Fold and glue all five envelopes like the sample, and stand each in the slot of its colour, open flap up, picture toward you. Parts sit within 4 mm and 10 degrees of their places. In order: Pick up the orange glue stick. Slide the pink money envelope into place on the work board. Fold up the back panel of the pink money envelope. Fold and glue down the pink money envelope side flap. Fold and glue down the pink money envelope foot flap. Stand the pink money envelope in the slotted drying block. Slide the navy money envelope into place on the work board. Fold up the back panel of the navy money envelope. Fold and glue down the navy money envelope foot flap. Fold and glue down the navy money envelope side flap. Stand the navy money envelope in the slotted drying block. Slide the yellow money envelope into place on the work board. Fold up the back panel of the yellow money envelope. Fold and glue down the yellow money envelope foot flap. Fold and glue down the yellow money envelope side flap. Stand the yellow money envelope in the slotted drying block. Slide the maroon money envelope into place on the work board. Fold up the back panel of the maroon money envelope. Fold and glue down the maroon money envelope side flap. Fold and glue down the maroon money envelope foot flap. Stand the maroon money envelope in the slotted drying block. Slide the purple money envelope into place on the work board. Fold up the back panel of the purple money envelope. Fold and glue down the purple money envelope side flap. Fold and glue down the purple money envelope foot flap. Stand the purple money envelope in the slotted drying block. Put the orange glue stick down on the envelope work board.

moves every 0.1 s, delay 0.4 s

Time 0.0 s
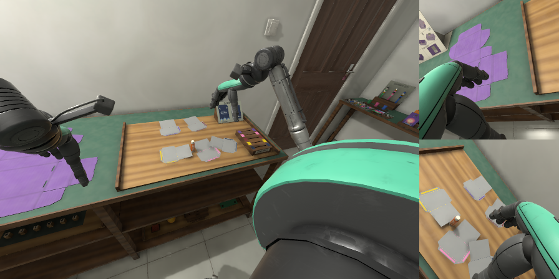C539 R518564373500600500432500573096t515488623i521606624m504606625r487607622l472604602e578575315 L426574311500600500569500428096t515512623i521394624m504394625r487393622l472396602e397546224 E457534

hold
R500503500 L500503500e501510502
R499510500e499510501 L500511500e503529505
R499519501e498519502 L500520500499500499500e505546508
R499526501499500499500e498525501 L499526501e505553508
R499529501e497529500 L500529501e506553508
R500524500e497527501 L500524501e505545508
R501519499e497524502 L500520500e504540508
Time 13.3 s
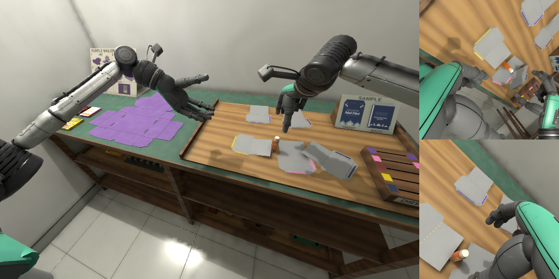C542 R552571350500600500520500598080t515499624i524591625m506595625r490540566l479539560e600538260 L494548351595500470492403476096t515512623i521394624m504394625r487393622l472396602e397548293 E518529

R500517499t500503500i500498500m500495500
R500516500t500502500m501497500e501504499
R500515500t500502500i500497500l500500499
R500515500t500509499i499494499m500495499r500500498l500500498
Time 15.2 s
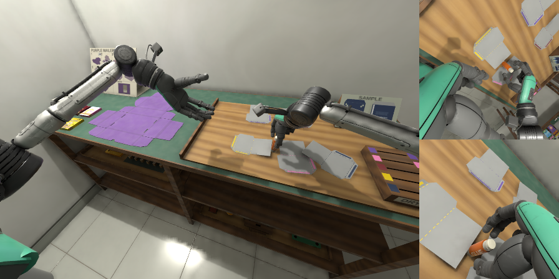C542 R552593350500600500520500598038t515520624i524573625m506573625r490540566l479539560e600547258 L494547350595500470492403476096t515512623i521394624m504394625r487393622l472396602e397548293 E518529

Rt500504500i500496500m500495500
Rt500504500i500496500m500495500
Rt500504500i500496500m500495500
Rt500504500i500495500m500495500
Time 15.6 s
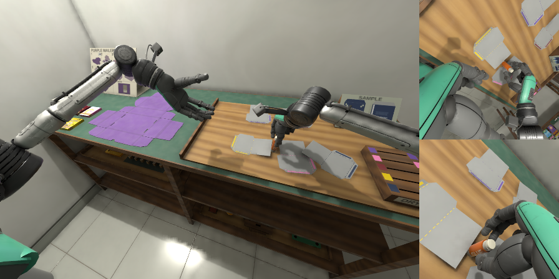C542 R552593350500600500520500598026t515526624i524568625m506566625r490540566l479539560e600547258 L494547350595500470492403476096t515512623i521394624m504394625r487393622l472396602e397548293 E518529

Rt500502500i500495500m500499500
Rt499500500i500495500
Ri500495500
Rt500503499i500499500m500498499
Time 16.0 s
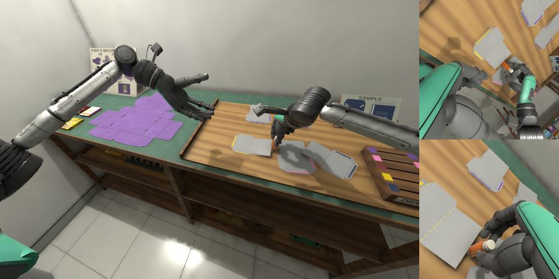C542 R552593350500600500520500598017t515530625i524563625m506561626r490540566l479539560e600547258 L494547350595500470492403476096t515512623i521394624m504394625r487393622l472396602e397548293 E518529

Rt501509498i499499499m500496498r500500499l500500499
Rt502514496i499497498m500494497r500500497l501500497
Rt501512497
Ri499495498m499494498r500500497
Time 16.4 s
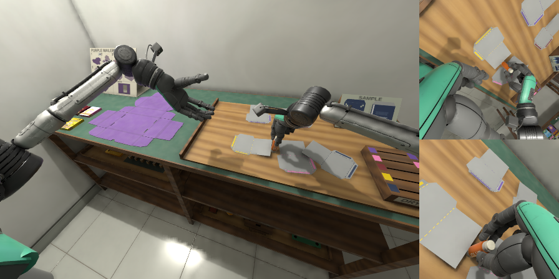C542 R552593350500600500520500598015t515529625i524558626m506561626r490540566l479539560e600547258 L494547350595500470492403476096t515512623i521394624m504394625r487393622l472396602e397548293 E518529

Rr500500497l501500497
hold
Rr500500497
R500497500r500500497l500500498 L502499499t500495501i500505501m500506500r500506500l500504502
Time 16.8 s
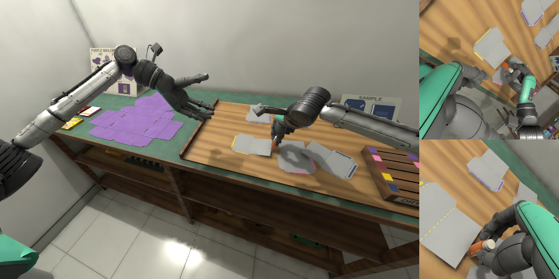C542 R552593350500600500520500598013t516532624i524559625m507560625r490540564l479539557e600547258 L494547350595500470492403476096t515512623i521394624m504394625r487393622l472396602e397548293 E518529

R500491500t501511497l500500498 L505499498t500489501i500511501m500511500r500511500l500508504
R500481500t501512497r500501497 L508499497t500489501i500512501m500512500r500512500l500508504
R500470500i499495499l500501498 L508498497t500488500i500512500m500512500r500512500
R499467499500501504500i499494498m500494497e503486500 L508498497t500488500i500511500m500512500r500512500l501506503
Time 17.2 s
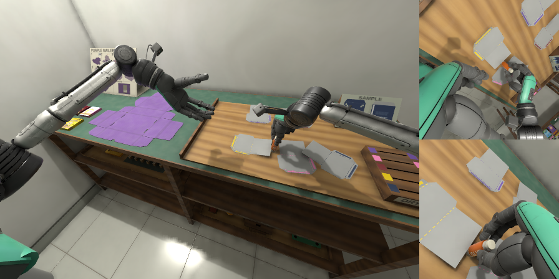C542 R552593350500600500520500598013t515532624i523559625m506560625r490540560l479539554e600547258 L494547350595500470492403476096t515512623i521394624m504394625r487393622l472396602e397548293 E518529

R498473496499504511500t500512496m500493497r499501499 L508499497t500488500i500511500m500512500r500512500l501509503
R498480495499506516500l500501499 L508501497t500487500i500511500m500512500r500512500l500514502
R497483495499506517500t500513496r499501499 L507502497t500488500i500512500m500512500r500512500l500515501
R497482495500505518500r500502499l500501500 L505505498t500496500i500502500m500501500r500505500l500508500
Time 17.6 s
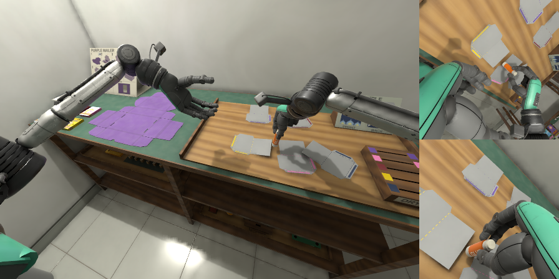C542 R552584350499600500520500598013t516533624i523559625m506560625r491541557l479540552e600545258 L497547349595500470492403476074t515498624i521410626m504408625r488408622l472404607e398548293 E518529

R496482494500505518500l500501500 L503507499t501483497i500509499m500504499r500505500l500505500
R497484494499506518500t501514496i499494498 L502508499t500499500i500503500m500503500r500502500
R497485494499506518500 L501508499t500498500m500502500
R498487494499506517500m500493497 L500508499t501487497i500509498m500506499l500501500
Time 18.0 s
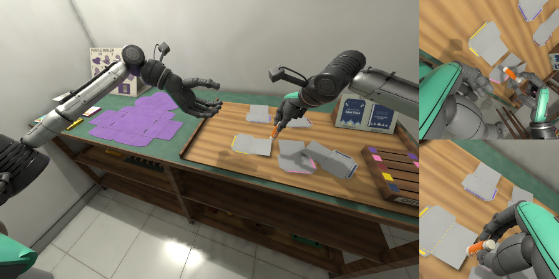C542 R550575348477597500527506596012t515532624i523559625m506560625r490542556l478541551e603543256 L500547348595500470492403476044t515483624i521424626m504423625r488423622l472421609e399549294 E518529

R499489493499506517500 L499508500501500500500t500502500i500499500m500501500
R501491493500506518500e510506485 L500508500
R502493493500506518500e510506483 L501508499
R503496492499505518500 L502507498
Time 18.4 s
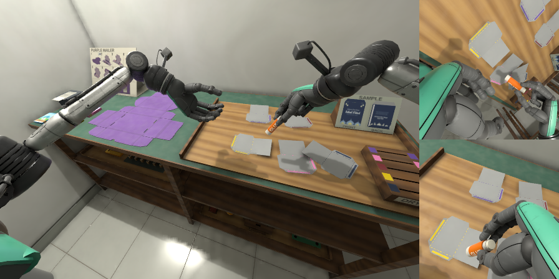C542 R548568346453588502532514594012t515532624i523559625m506560625r490543556l478542551e606545252 L501551348595500470492403476037t515478624i521427625m504425625r488426622l472424609e399550294 E518529

R503496492499505518500 L503506498
R503497492499506517500 L505506498
R502497492500506517500 L506505498
R502497491500506518500 L507503498
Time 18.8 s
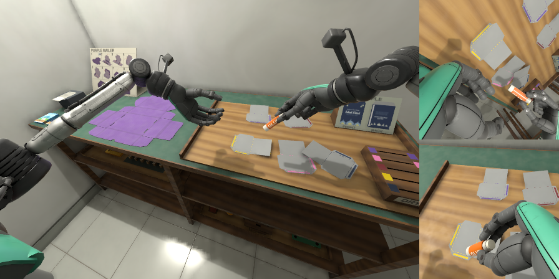C542 R547564343432573507535524591012t515532624i523559625m506560625r490543556l478542551e610548246 L501555348595500470492404475037t515479624i521427625m504427625r488426622l472424609e399551293 E518529

R502497491499505518500 L508501497
R502497492499505518500 L508500497
R502497492500506518500 L508500497
R502497491499506518500 L508499497
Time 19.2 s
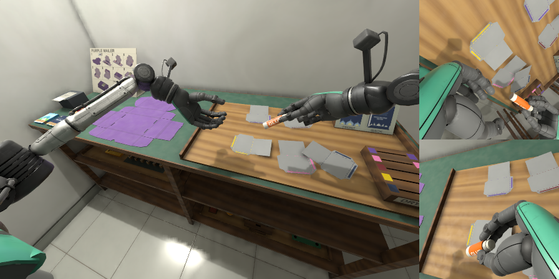C542 R548562340417554513535533587012t515532624i523559625m506560625r490543556l478542551e613552238 L503557347595500470492404475038t515480624i521427625m504427625r488426622l472424609e399552293 E518529

R501497491499505518500 L508499497
R499497492500505518500 L508500497
R496498493500506517500 L508500497
R485498498500505514500e500504496 L508500497
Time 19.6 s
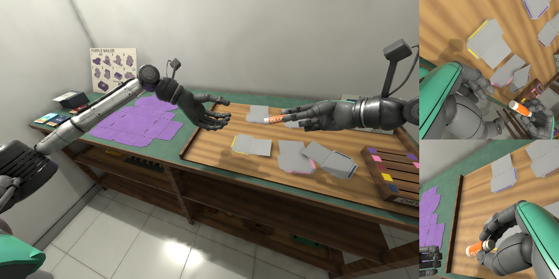C542 R548560337407530520532543584012t515532624i523559625m506560625r490543556l478542551e616557230 L507558346595500470492404475038t515480624i521427625m504427625r488426622l472424609e401553294 E518529

R468498505499503510500 L508499497
R465498508500501505500 L506500498
R480499505
hold
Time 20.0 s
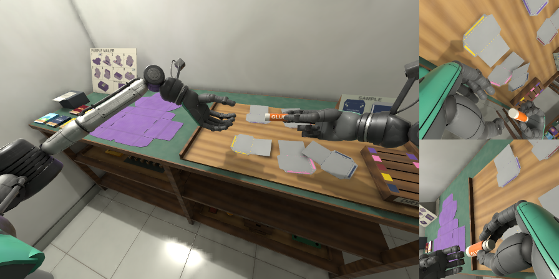C542 R547558334404507528527551582012t515532624i523559625m506560625r490543556l478542551e617560223 L510557345595500470492404475038t515480624i521427625m504427625r488426622l472424609e402553295 E518529

hold
hold
hold
L510499495
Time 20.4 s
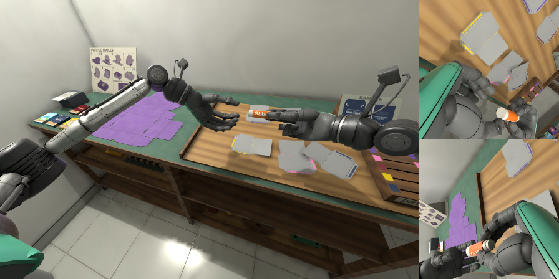C542 R537557336404500529525553581012t515532624i523559625m506560625r490543556l478542551e615562228 L512557344595500470492404475038t515480624i521427625m504427625r488426622l472424609e403554296 E518529

L522499489499501500500
R501500499500500501500 L528499487e513499509
L528500489
R500499500 L523499492
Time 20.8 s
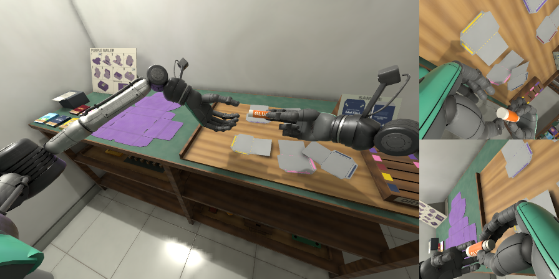C542 R537557336404500529525553581012t515532624i523559625m506560625r490543556l478542551e615562228 L512557344596500470492404475038t515480624i521427625m504427625r488426622l472424609e403554296 E518529

L518500494
L512499496
L507499497
L503499498
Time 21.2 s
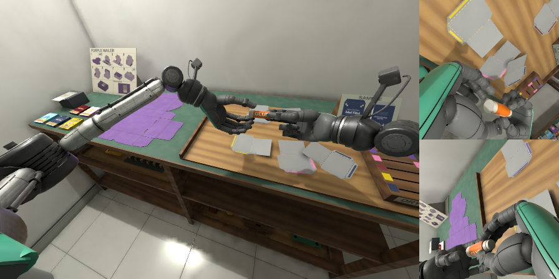C542 R537558336404500529525553581012t515532624i523559625m506560625r490543556l478542551e614562228 L524557340595500469492403476038t515480624i521427625m504427625r488426622l472424609e408554299 E518529

L501500499
L500500500
hold
Lt500498500i500503500m500502500r500503500l500502500
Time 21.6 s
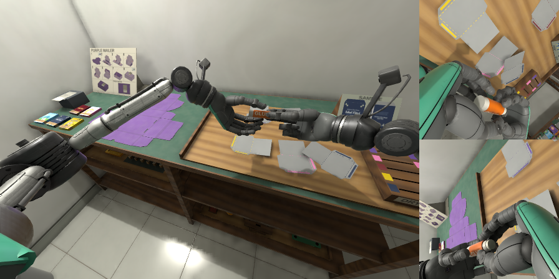C542 R537557336404500529525553581012t515532624i523559625m506560625r490543556l478542551e614562228 L528557338595500469492403476038t515480624i521427625m504427625r488426622l472424609e412554301 E518529

Lt500496500i500505500m500505500r500505500l500505500
Li500505500r500505500
Lt500497500i500505500m500505500r500505500l500505500
Lt500497500i500505500m500505500r500505500l500505500
Li500505500m500505500r500505500l500505500
Lt500497500i500505500m500505500r500505500l500505500
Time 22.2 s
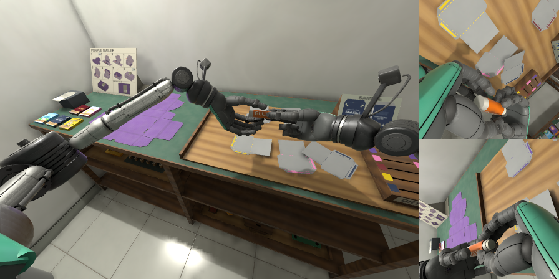C542 R537557336404500529525553581012t515532624i523559625m506560625r490543556l478542551e614562228 L528557338595500469492403476034t515478624i521429625m504429625r488428622l472426609e412554301 E518529

Lt499497500i500505500m500505500r500505500l500505500
Lt499497500i500505500m500505500r500505500l500506500
Lt500497500i500506500m500505500r500505500l500506500
Lt500496500i500501499m500505500r500505500l500506500
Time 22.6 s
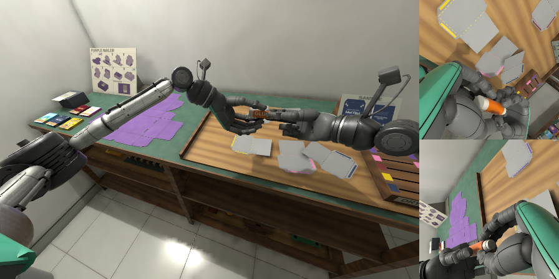C542 R537557336404500529525553581012t515532624i523559625m506560625r490543556l478542551e614562228 L528557338595500469492403476024t516474624i521435625m504435625r488435622l472432609e412554301 E518529

Lt500496500i500500499m500505500r500505500l500506500
Lt500498500i500504499m500501500r500505500
Lt501493498i500508498m500501498r500504500l501503500
Lt501491497i500509498m500502498
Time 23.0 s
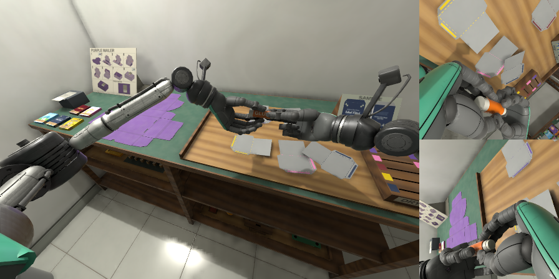C542 R537557336404500529525553581012t515532624i523559625m506560625r490543556l478542551e614562228 L528557338595500469492403476016t515471624i521440626m504441625r488441622l472439609e412554301 E518529

hold
Lt500491498i499508498m500504499r500502500l500502500
Li499509498
Lt501491498
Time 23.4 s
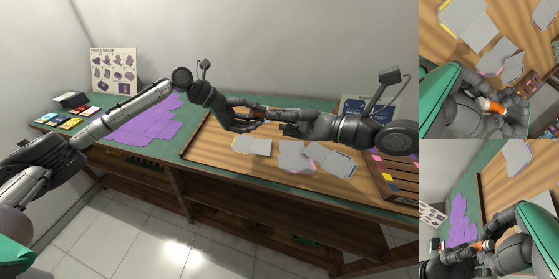C542 R537557336404500529525553581012t515532624i523559625m506560625r490543556l478542551e615562228 L528557338595500469492403476014t515470624i521441626m504442626r488447622l472445609e412554301 E518529

hold
Lt501489497
Li499509497
L500498499
hold
Lt501489497
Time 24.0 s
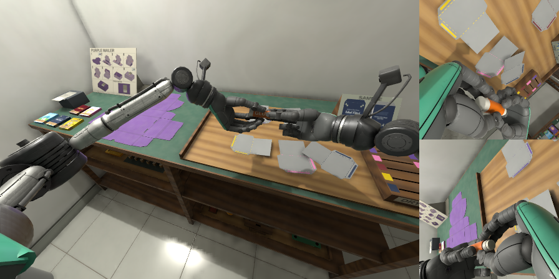C542 R537557336404500529525553581012t515532624i523559625m506560625r490543556l478542551e615562228 L528557338595500470492403476012t515469624i522442626m504443625r488449622l473447609e412554301 E518529

Lm501504498
Lt501488496i499510496
Rt500508498i500497499m500496499
Rt501500500i500499500m500499500 Lm500504498
Rt500499500i500501500m500501500
Rt500499500i500502500m500502500 Lt501487496
Rt500499500i500503500m500503500 Li499511496
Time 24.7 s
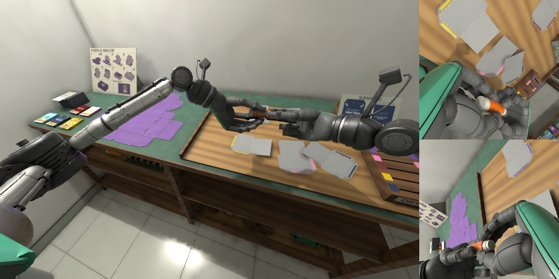C542 R537557336404500529525553581012t515532624i524558625m506560625r490543556l478542551e615562228 L528557338595500470492403476012t515469624i522442626m504443625r488449622l473447609e412554301 E518529

Rt500498500i500503500m500504500
Rt500493499i500509500m500509500r500498503l501498502
Rt499488499i500512500m500512500r500497504l501497503
Rt499491499i500511500r500498506l501498506
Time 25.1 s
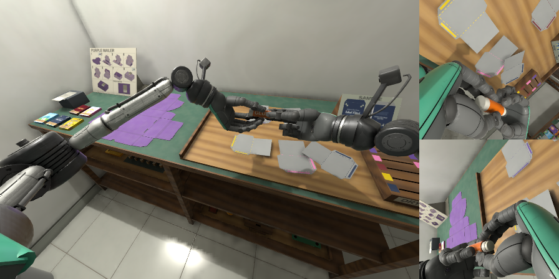C542 R537557336404500529525553581017t516529625i524560625m507561625r490543556l478542551e615562228 L528557338595500469492403476012t515469624i522442626m504443625r488449622l473447609e412554301 E518529

Rt500496500l500499505
Rr500500503
Rr500500502l500500502
R502500499r500500502l501500502
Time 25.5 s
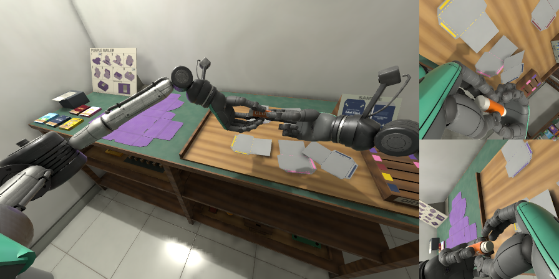C542 R537557336404500529525553581036t515521624i524570625m507571625r490541559l479539553e614562228 L528557338595500469492403476012t515469624i522442626m504443625r488449622l473447609e412554301 E518529

R507500498r500500502
R516500495r500500502
R527500491l500500501
R536500488r500500501
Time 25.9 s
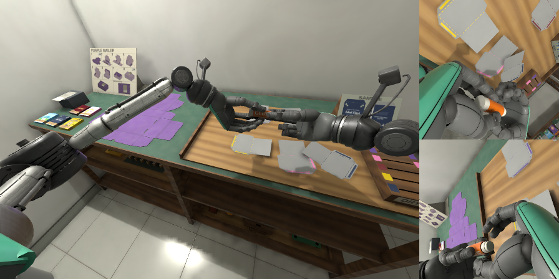C542 R537557336404500529525553581041t515519624i524574625m507575625r490540563l478539558e614562228 L528557338595500469492403476012t515469624i522442626m504443625r488449622l473447609e412554301 E518529

R544499487
R537500489
R518500494500500500500
L500500500
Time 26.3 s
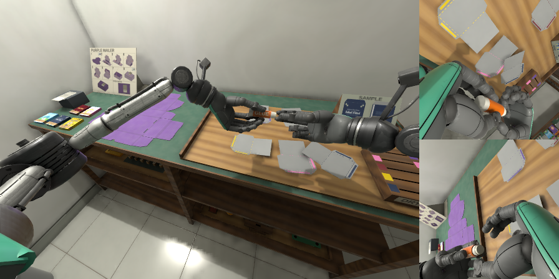C542 R545557334404500529525553581041t515519624i524574625m507575625r490540565l479539559e616561223 L528557338595500469492403476012t515469624i522442626m504443625r488449622l473447609e412554301 E518529

R499500500
hold
hold
Lt503487496i499508497m500505498r501497500l503504498
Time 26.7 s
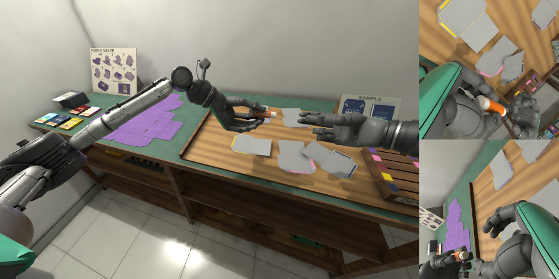C542 R557557330404500529525553581041t515519624i524574625m507575625r490540566l479539560e619558214 L528557338595500469492403476012t515469624i522442626m504443625r488449622l473447609e412554301 E518529

hold
Lr500494502l503504498
Lt502487497m501504498r501494502l503504498
Lt501488497i499509497r501494502l503504498
Li499508498r501493502l503504498
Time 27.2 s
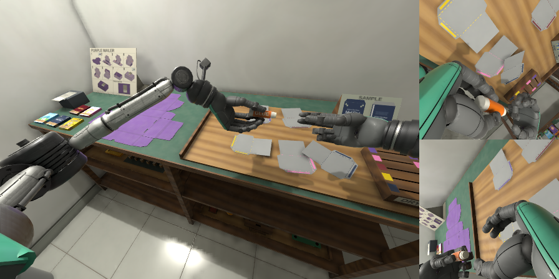C542 R557557330404500529525553581041t515519624i524574625m507575625r490540566l479539560e619558214 L528557338595500469492403476012t515469624i522442626m504443625r488449622l473448609e412554301 E518529

Lr500493502l502504497
Lr499493502l502505497
Lr499493501l502505497
Lr499493501l502504497
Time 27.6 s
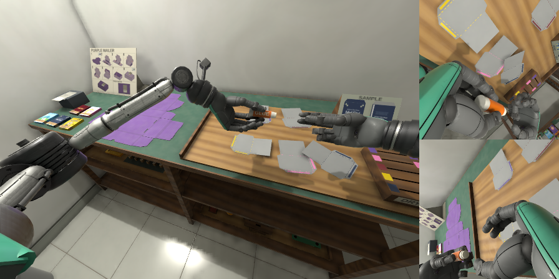C542 R557558330404500529525553581041t515519624i524574625m507575625r490540566l479539560e619558214 L528557338595500469492403476012t516469624i522441626m504443625r489442624l477454606e412554301 E518529

Lr500493501l502504497
hold
Ri500501500
Rt515506500i501512501m500505501r500500501
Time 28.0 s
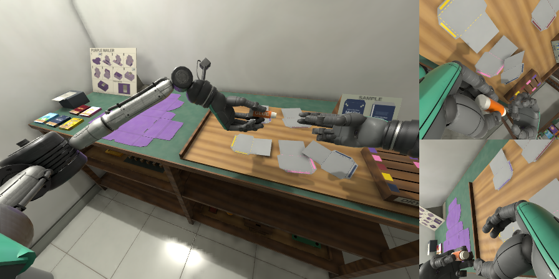C542 R557558330404500529525553581041t515519624i524574625m507575625r490540566l479539560e619558214 L528557338595500469492403476012t515469624i521441626m504442625r489433626l480459603e412554301 E518529

Rt541527493i502534496m500517503r499500517l500500504
Rt552548477i503556482m499552496r496526548l497508529
Rt537563461i502552475m498568480r492578547l487541544
Rt502564454i501534478r493598517l478575525
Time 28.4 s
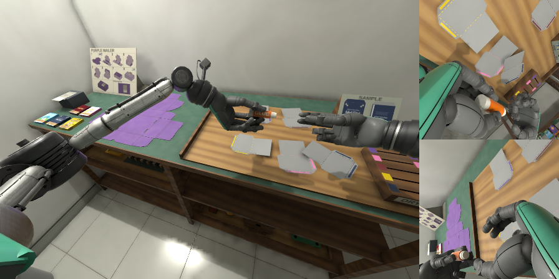C542 R557558330404500529525553581041t515519624i524574625m507575625r490540566l479539560e619558214 L528557338595500469492403476012t515469624i521441626m504442625r488427627l482463600e412554301 E518529

Rt488542468i500514487m498529480r496577488l482574498
Rt492517486i500505495m499505496l493538490
Rt496501500i500498502m500491507r500511491l500512492
Rt497491511i501491509m500447521r501480513l502493505
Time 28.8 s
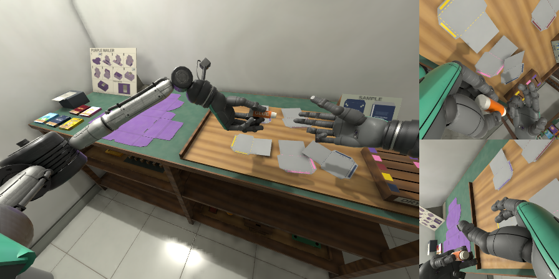C542 R557558330404500529525553581049t569561605i527627612m506623624r487564614l477546589e619558214 L528557338595500469492403476012t515469624i521441626m504442625r488427627l482463600e412554301 E518529

Rt487485517i502478518m501403497r505423513l508458512
Rt478481516i502474518m501406456r507398476l517425490
Rt476485510m500443442r506423442l516432462
Rt484494502i500489505r503470444l515465454
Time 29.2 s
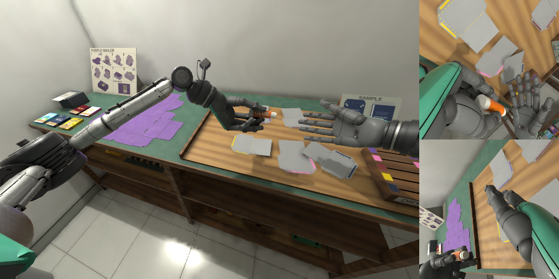C542 R557558330404500529525553581028t562601575i527641600m504647609r483641602l459615593e619558214 L528557338595500469492403476012t515469624i521441626m504442625r488427627l482463600e412554301 E518529

Rt494496501i500495502l507495470
Rm500500493l500500489
Rm500501495 B500499499
Rt500498500r500501499l500500498 B502492489
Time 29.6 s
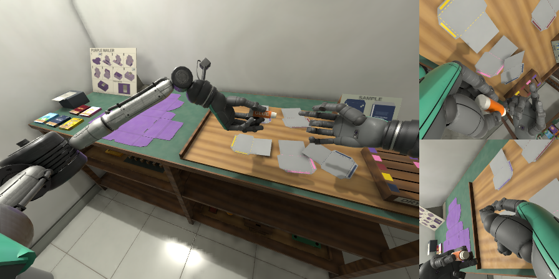C542 R557557330404500529525553581000t540583594i529615619m505541581r489539586l473543586e619558214 L528557338595500469492403476012t515469624i521441626m504442625r488427627l482463600e412554301 E518529

B504480473
Rt499499500 B506467455
B507459444
B508456441
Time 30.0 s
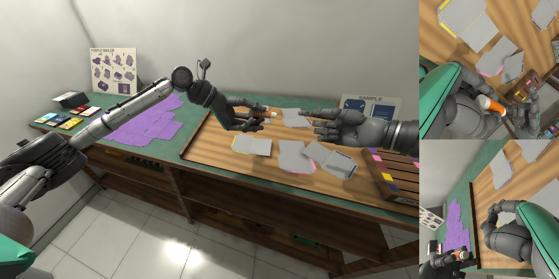C542 R557558330404500529525553581000t534579595i529610621m505540565r490537560l478537556e619558214 L528557338595500469492403476012t515469624i521441626m504442625r488427627l482463600e412554301 E518529

B507461446
B505471459
B502484477
hold
